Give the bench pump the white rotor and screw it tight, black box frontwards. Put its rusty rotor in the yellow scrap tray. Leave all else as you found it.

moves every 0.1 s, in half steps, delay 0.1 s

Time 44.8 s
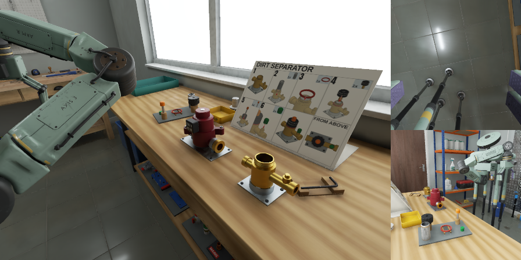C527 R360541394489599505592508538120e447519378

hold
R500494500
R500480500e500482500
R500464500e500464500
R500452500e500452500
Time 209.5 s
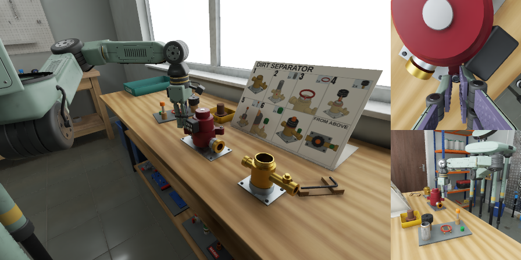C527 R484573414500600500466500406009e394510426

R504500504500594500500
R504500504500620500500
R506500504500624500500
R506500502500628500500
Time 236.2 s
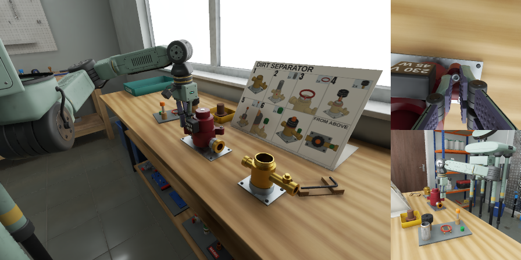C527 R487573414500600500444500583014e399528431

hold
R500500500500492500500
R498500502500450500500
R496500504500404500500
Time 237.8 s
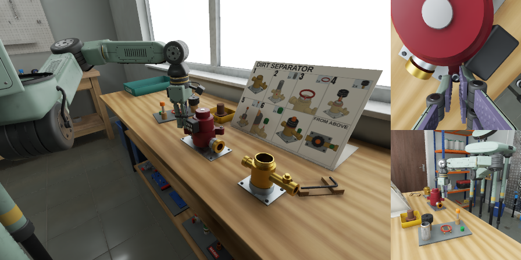C527 R484573414500600500467500406008e394510426

R502500502500550500500
R504500504500596500500
R506500504500622500500
R506500504500626500500
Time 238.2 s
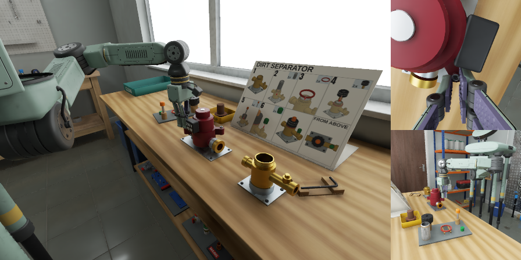C527 R484573415500600500422500438008e395515428

R506500502500624500500
R506500500500626500500
R506500498500624500500
R506500496498626500500
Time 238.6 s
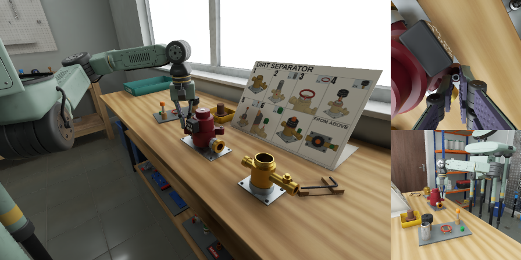C527 R486573415500600500402500521008e397523430

R504500496498626500500
R504500494500618500506e510510503
R502500496500578500500
R500500498500532500500
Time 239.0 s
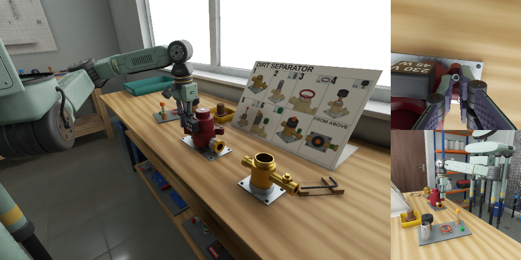C527 R487573414500600500445500583014e399526431

hold
R500500500500492500500
R498500502500450500500
R496500504500404500500
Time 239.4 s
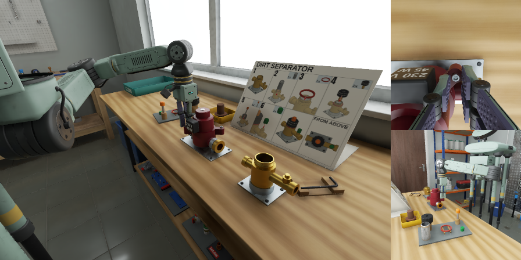C527 R487573414500600500436500577014e399525431

R494500504500380500500
R494500504500374500500
R494500502500374500500
R494500500500376500500
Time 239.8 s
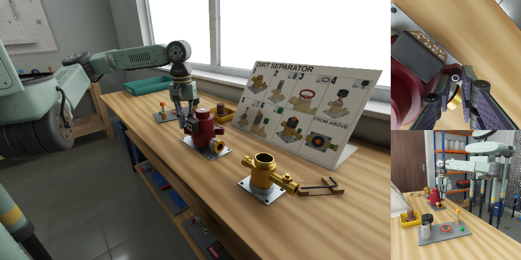C527 R486573415500600500400500500014e396519429

R492500498500376500500e487458487
R492500498500372500500e489452483
R494500496500374500500e491460485
R496500496500384500493e494494498
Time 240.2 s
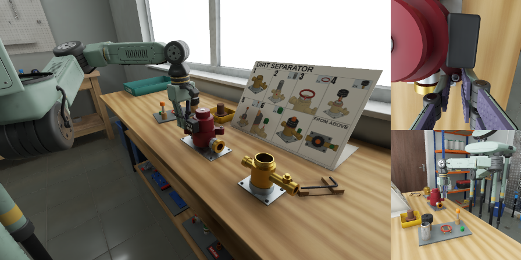C527 R484574415500600500437500423014e394510426

R498500496500422500500
hold
R500500500
R500500500500508500500
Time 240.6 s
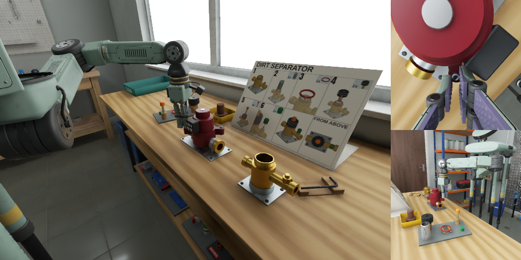C527 R484573414500600500467500406008e394510426

R502500502500550500500
R504500504500596500500
R506500504500620500500
R506500504500626500500
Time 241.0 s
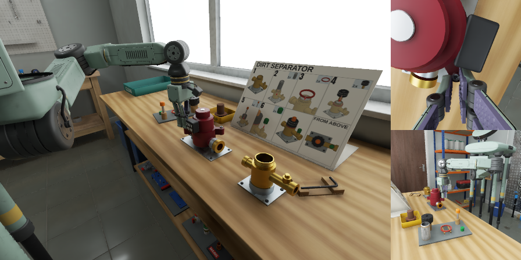C527 R484573415500600500422500437008e395516428

R506500502498626500500
R506500500498626500500
R506500498500624500500
R506500496500624500500
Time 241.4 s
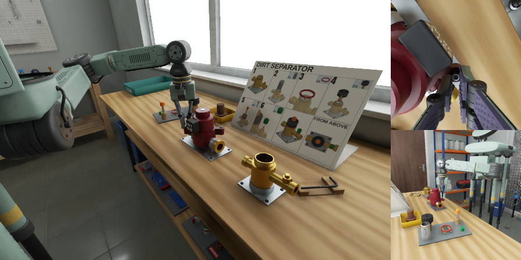C527 R486573415500600500402500521008e397523430

R504500496500626500500
R504500494500618500506e504498500
R502500496500578500500
R500500498500530500500
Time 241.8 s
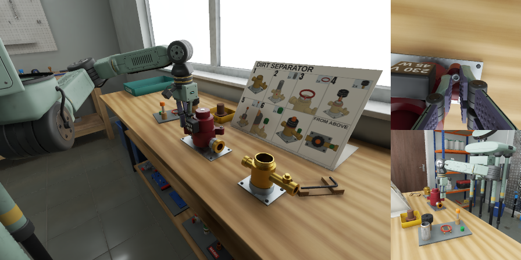C527 R487573414500600500444499583014e399525431

hold
hold
R500500500500500500500
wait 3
R500458500
R500416500
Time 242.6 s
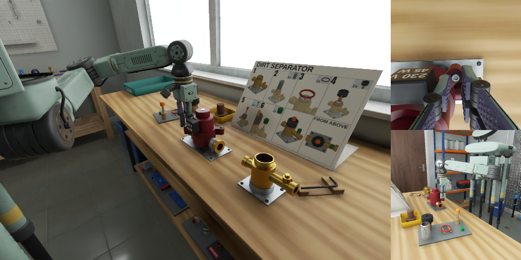C527 R487573414500600500446500584014e399524430

R504392498500498500500e509438488
R511402491500490500500
R540430466500468500500
R569464442500444500500
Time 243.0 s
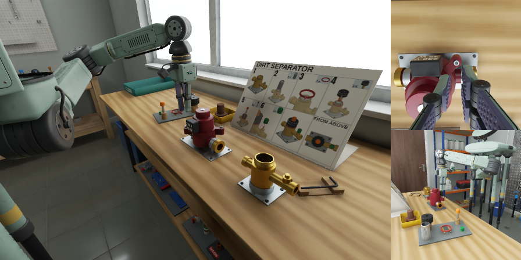C527 R488553413500600500442500582014e403512428

R590486427500428500500
R592496425500424500503
R592498425500424500503e601470476
R592500425500424498500e606486474
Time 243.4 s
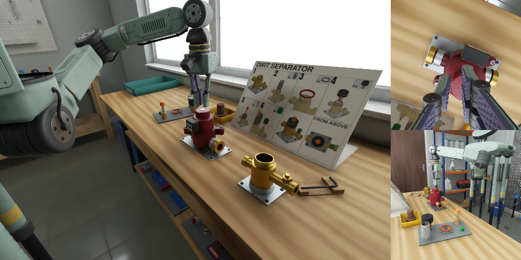C527 R506550399499600500410499544017e424502424

R594500423500424498500e608502474
R590500425500426498500e604506468
R592500425498424498500e602500458
R592502425500424498500e603510454
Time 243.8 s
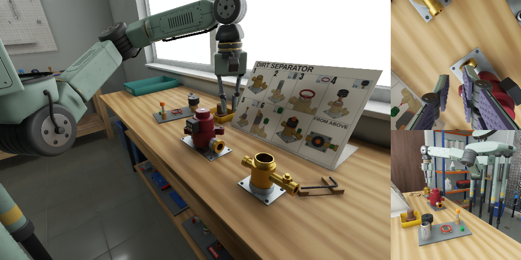C527 R526549384499600500400499492017e446502417

R592502427500424498500e599508445
R592502425500424498500
R594502425500424498500
R590504425500424498503
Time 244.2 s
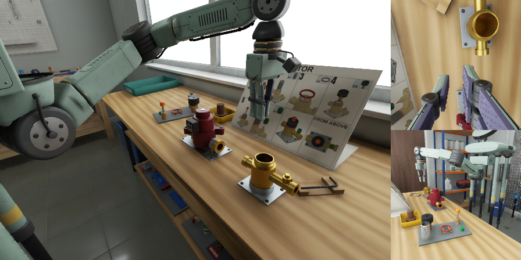C527 R545550368499600500419499441017e467502404

R592512427500424498500
R594522425500422498500
R594536425500424498500
R588548429502428498500
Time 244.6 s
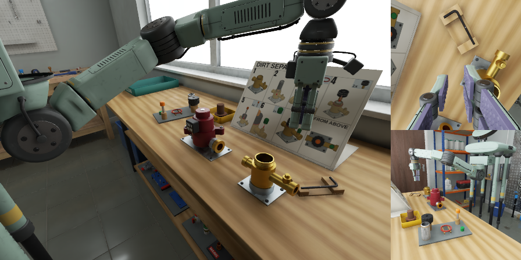C527 R564552353499600499461499408020e484505385

R571568444502442498500
R550584463500460498500
R525594485500480498500
R510592497500492498500
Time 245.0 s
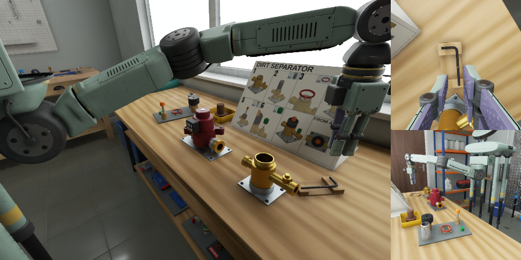C527 R578566343499600500497500400020e493514373

R502560500
R500522502
hold
hold
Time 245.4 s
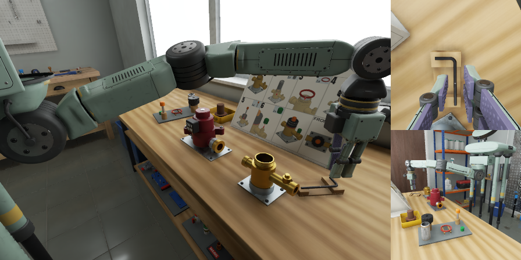C527 R578577343500600500498500400020e493517375

hold
hold
R478522501
R458544502500498500500
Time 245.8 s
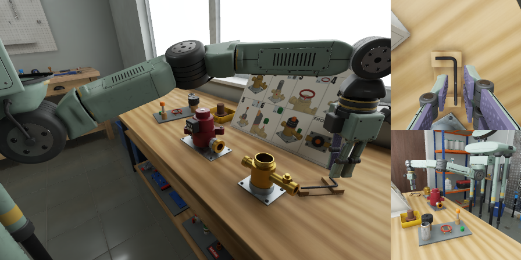C527 R577578343500600500498500400020e493517377

R464556504
R482554501
R496544500
R500530500
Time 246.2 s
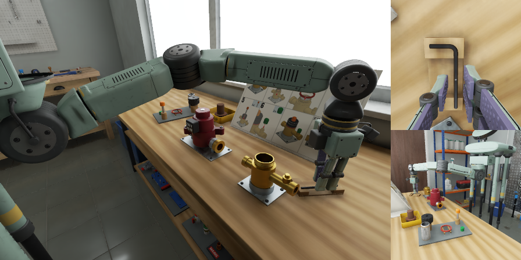C527 R572589343500600500499500400020e491520383

R500514500
hold
hold
R500500500500500500480
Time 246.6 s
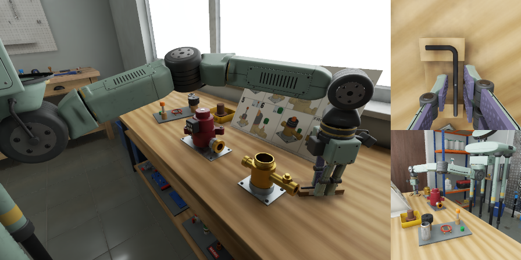C527 R572590343500600500499500400020e491521383

hold
hold
hold
hold
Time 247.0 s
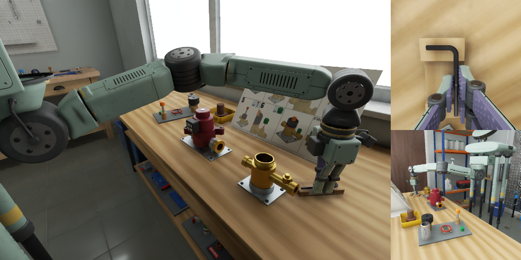C527 R572590343500600500499500400005e491521383

hold
hold
hold
hold
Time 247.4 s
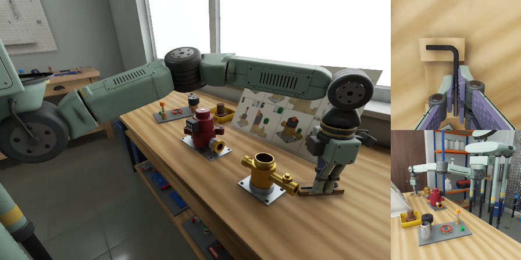C527 R572590343500600500499500400005e491521383

hold
R500460502
R500422502
R494396506498498498500
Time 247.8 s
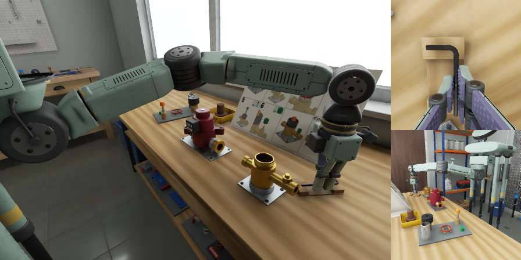C527 R572583343500600500499500400005e490517383

R483398511494496496500
R467402524490494491500
R450404535485490487500e437466581
R442406541481488485500e427490596
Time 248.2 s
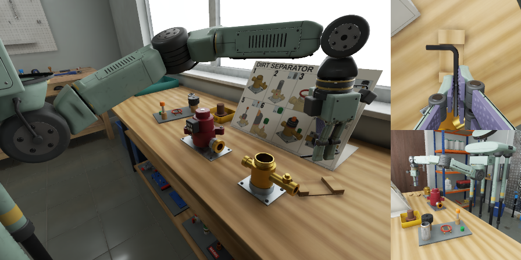C527 R565562347507600494503494400005e481508392

R437408545479486485500e421502596
R431418550477486485500e407502595
R425432556473484482500e391506596
R416456562469484480500
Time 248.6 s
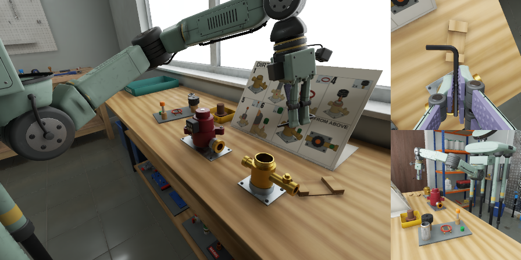C527 R551545357521596480511478403005e461507412

R406476567465482480500
R404490567463482482500
R404496569463482482500
R404498569461484482500
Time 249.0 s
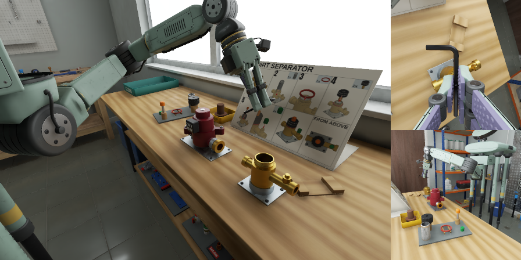C527 R532542370539584462518453414005e430519429

R404500569461486482500
R404500569459486482500
R402498571459486484500e362634494
R404500569459488486500e381630475
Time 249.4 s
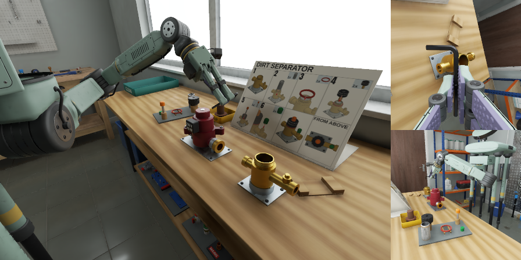C527 R511541384555564447518429432005e399543432

R406504569459490486500
R410512567461492486500
R412526563463492488500
R417542560463494488500
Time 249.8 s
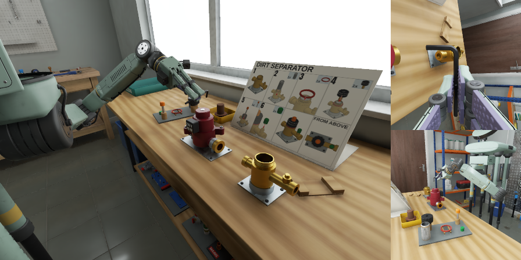C527 R492543397565542436514411456005e379568421

R425552554464496490500
R429560550466498490500
R437562545470498492500
R458562528468498492500
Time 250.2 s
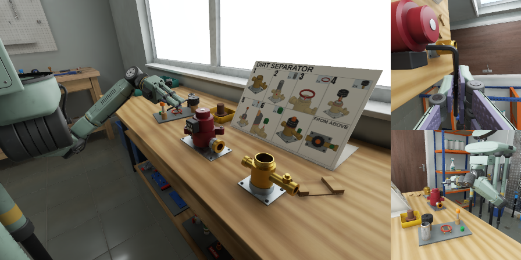C527 R477554407570521431507403478005e370588405

R483560509468500492500
R504554492472500492500
R513544487476500493500
R511526489
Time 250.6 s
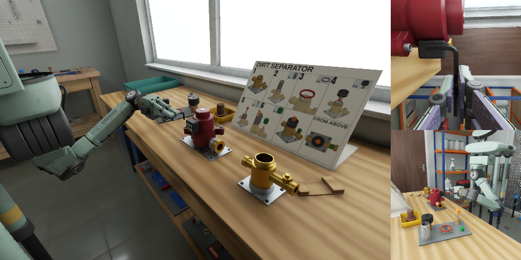C527 R476565407571502429501400498005e373602394

hold
R500500500500500500500
R500500500
hold
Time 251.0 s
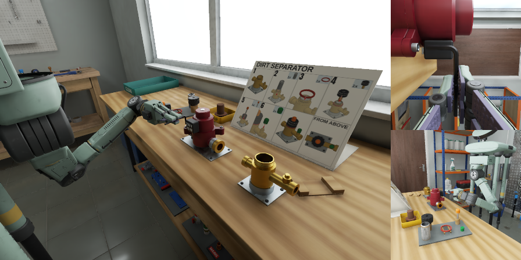C527 R476566407571500429500400500005e373603393

hold
hold
R500506500
R500512500
R500512500
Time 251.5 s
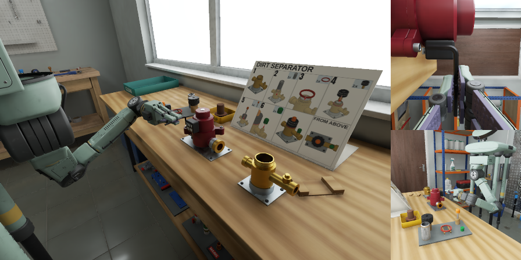C527 R476567407571500429500400500005e373604392

R500510500
R500508500
R500508500
hold
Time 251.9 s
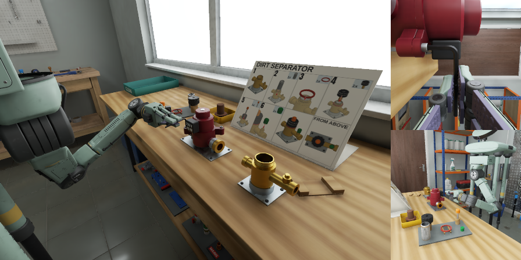C527 R476569407571500429500400500005e374604391

hold
R500500500500500502500
hold
hold
R500500500500500500520
